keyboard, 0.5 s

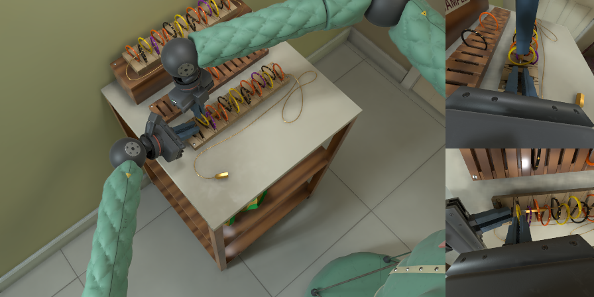R -86 939 538, 13 99 -11, 67 0 74, 3. L -106 981 512, 70 42 57, 63 1 -78, 10. Camera 1017, -2 91 42, 100 2 0

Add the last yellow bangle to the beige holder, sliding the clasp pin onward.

R> a1 f13 s1 x3
